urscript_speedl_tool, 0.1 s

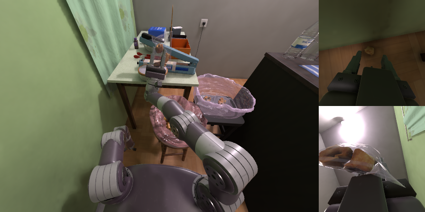R -1 193 511, 20 -92 35, -98 -22 -2, 39. L -365 1053 408, -55 79 27, 45 1 89, 60. Base. Head 5 48. Camera 1135, 0 74 67, 100 0 0

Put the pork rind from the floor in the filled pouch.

speedl(in_tool([0.005, -0.002, -0.009, 0.00, 0.00, 0.00]), a=5) # right
rq_move(153) # right
speedl(in_tool([-0.006, 0.003, 0.010, 0.00, 0.00, 0.00]), a=5) # left
rq_move(91) # left
set_base([0.000, 0.000, 0.00])
set_head([0.00, 0.00])
